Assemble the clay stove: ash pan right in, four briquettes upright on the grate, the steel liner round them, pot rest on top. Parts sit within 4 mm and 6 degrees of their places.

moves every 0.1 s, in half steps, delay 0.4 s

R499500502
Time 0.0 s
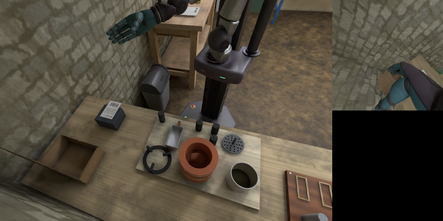C555 R459574381451502413417529547096t515488623i521606624m504606625r487607622l472604602e584542449

hold
Ri501500500r500489501l500498501
Ri502500500m501500500r500458494l502476507
Ri502500500m502500500r502437467l506446496
Rm502500500r503450448l507440468
Rl505462455
Rl501489465
Rl500500486
Rr500501495l500501494
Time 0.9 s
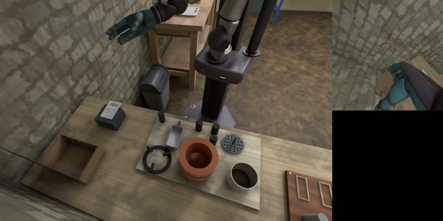C555 R459574381451502413417529547096t515488623i523605624m505606625r488549602l476562605e584542449

R500500500
R503504492502498501500
R507510476504494501500
R512518457508488503500
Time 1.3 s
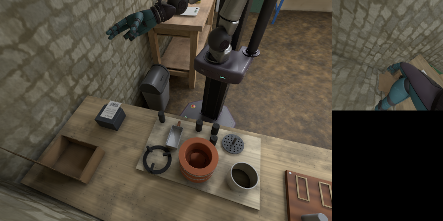C555 R459574381451502413417529547096t515488623i523606624m506606625r490539570l478538563e584542449

R520526439511484505500e470492501
R528536423514480507500e462492503
R538546408519476508500e454490500
R549554396522474507500e448490494
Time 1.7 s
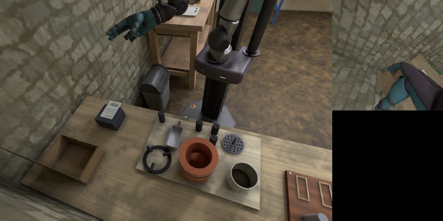C555 R460575379453503412416528546096t515488623i523606624m506606625r490540566l478539560e582542448

R562562387525470510500e443490488
R575572382528470512500e439492483
R587584383532468514500
R599592386536468515500
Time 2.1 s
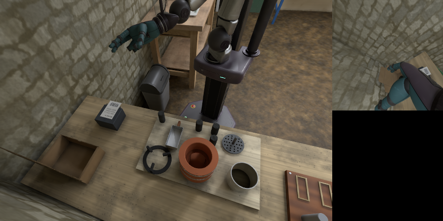C555 R465581364464510407409520537096t515488623i523606624m506606625r490540566l479539560e575540448

R611602394537470513500
R621610403538474511500
R622614421535484505500
R613614441533494498500e446508430
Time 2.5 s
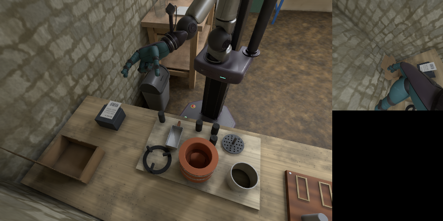C555 R479595344480524405403508523096t515488623i523606624m506606625r490540566l479539560e564539444

R607618464536502493500e462512424
R608622484542504492500
R613626504547504491500
R614626524552502492500
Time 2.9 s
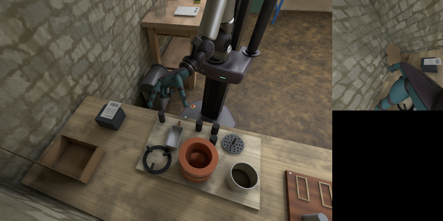C555 R500615327491544411401500510096t515488623i523606624m506606625r490540566l478539560e552539434

R613622540556500492500e498520424
R608612554558498493500e509520429
R601598561557498495500e515520435
R584580564549502495500e514520447
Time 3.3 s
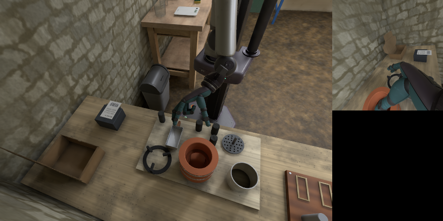C555 R519637325492565425401502512096t515488623i523606624m506606625r490540566l478539560e548542421

R567562562542504495500e515518457
R551546556532506495500e515514467
R539534546526504498500e514510473
R528524534518502498500e509508480
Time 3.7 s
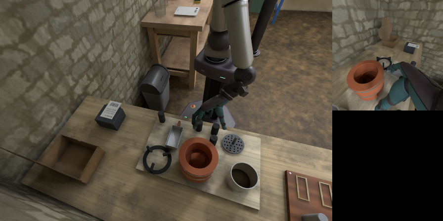C555 R538658334494587451401501512096t515488623i523606624m506606625r490540566l478539560e550546409

R515514520511502498500
hold
hold
hold
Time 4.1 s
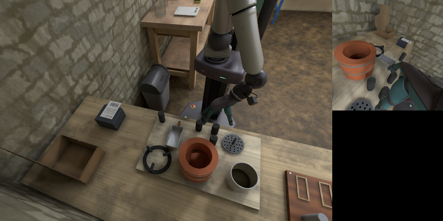C555 R547666344495595469401500515096t515488623i523606624m506606625r490540566l478539560e552548404

hold
hold
R499496504
hold
hold
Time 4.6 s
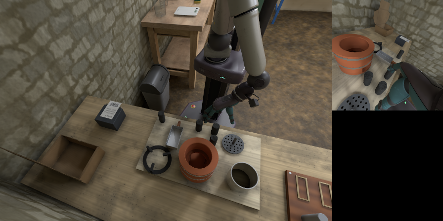C555 R549668346496596472401500516096t515488623i523606624m506606625r490540566l478539560e552548403

hold
R496508502t500503501i500496501m500496500
R496516502t500512501i500485501m500488500
R493522503m500488500
R496520502t500512500i501489500m500488500
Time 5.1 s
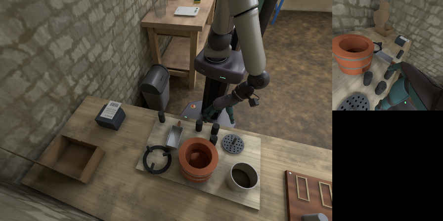C555 R549668346496596472401500516096t515488623i523606624m506606625r490540566l478539560e552548403

R496512502t500511500i501489500m500488500
Rt500513500i500490500m500488500
Rt500506500i500498500m500498500
Rt501519498i499492499m500492498r500500498l501501498
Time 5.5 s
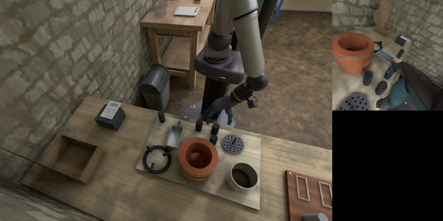C555 R548671346496596472401500516076t515500624i523590625m506593625r490540566l478539560e552549401

Rt500504500i500497500m500497500r500500499l500500499
Rt501518497i499488498m500488498r500500498l500500498
R501502503t499501501i500495500m500496501r500500501l500500501
R501514503t499501501i500496501m500496501
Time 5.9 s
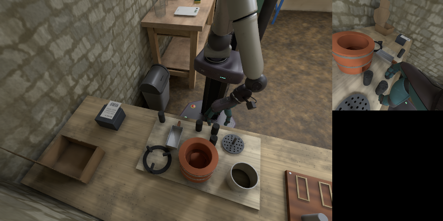C555 R548672346496596472401500516053t515514624i524581625m506583625r490540566l479539559e552550400

R499528502t499499501i501498501m500497501
R499536502t500503500i500496500m500495500
R497534501t500504500i500494500m500495500
R499522502t500504500i500495500m500495500
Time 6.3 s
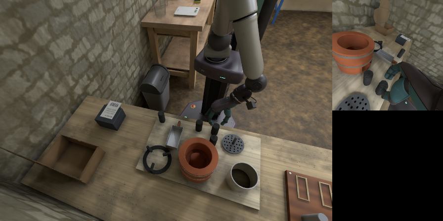C555 R548672346496596472401500516036t515523624i523573625m506575625r490540566l479539559e552550399

Rt500499500i500501500m500495500
Rt500501500i500498500m500499500
Rt500507498i499495499m500498499r500500499l500500499
Rt501514497i499492498m500496498r500500497l500500497
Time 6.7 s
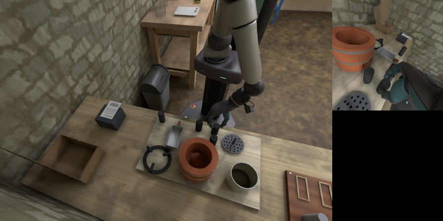C555 R547678346496596472401500516030t515524625i524569626m506569625r490540566l479539560e552553394

Rt501512497i499494498l501500497
Rt501511498r500500497
Ri499494499r500500497l501501498
Ri499493499r500500497l501500498
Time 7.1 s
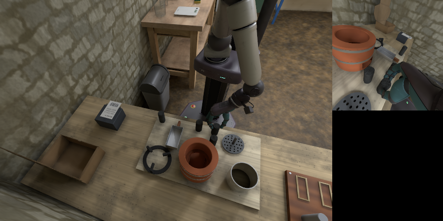C555 R548678346496596472401500516028t515525624i524568626m506568625r490540565l479539558e552554394

Rr500500497l500500498
Rr500500497l500500498
R499496504t501512497l500500498
R501484503m500495499r500501498l500501498
R504472501
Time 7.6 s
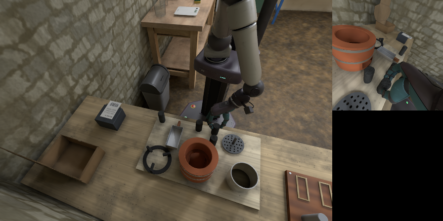C555 R548678346496596472401500516028t515525624i524568626m506568625r490540561l479540555e552554394

R514478493i499492498r499501498l500501499
R523496487t502512497m500495498r499501499l500501499
R521514487t502513497
R512522493r500501499l500501499
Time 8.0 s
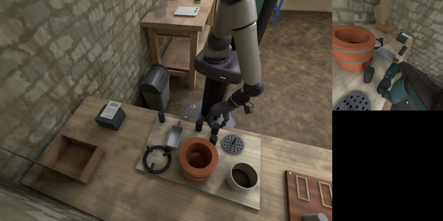C555 R548677346496596472401500516028t515526624i524568626m506568625r491541558l479540552e552552396

R502516501m500495498r500501499
Rt502514497r500502499
hold
Rm500494498
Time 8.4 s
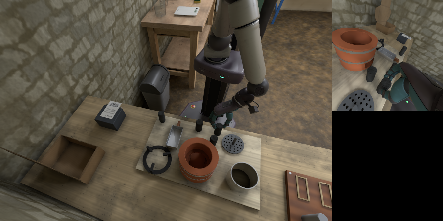C555 R551677343496596472401500516027t515526624i524568626m506568625r490541557l478541551e553554393

hold
Rt501511498i499493499m500496499
R501500503t500504499i500498499m500499499
R501502503t500499500i500501500m500501500
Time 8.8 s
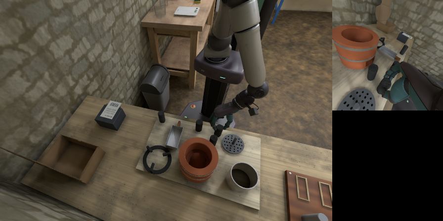C555 R551678343496596472401500516027t515526624i524568626m506568625r490543556l478542551e553555392

Rt500497500i500503500m500503500
R499498502t500495500i500505500m500505500
R499488502t500488500i499513499m500512500r500498503l500498504
R497476501t500490500i500510499m500509500r500496505l500499503
R490464490499498502500t500494500i500505500m500505500r500499505l501498506
R479458474r500500503l501500503
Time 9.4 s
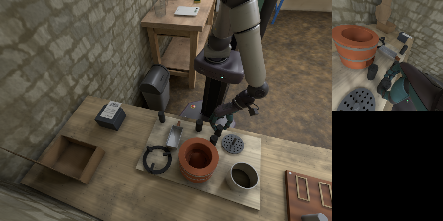C555 R551679344496596472401500516034t515523624i524571626m506572625r490543556l478542551e553555392

R467466453r500500502l500500503
R458482440r500500502l500500502
R461494444r500500502
R469500460r500500502
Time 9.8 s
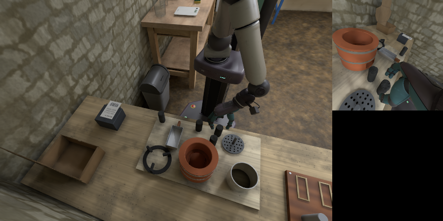C555 R550674342495596472401500515052t515513624i524581626m506580625r490541561l479540556e552553395

R483500479497498501500r500500502l500500501
Rr500500502
hold
Rl501499501
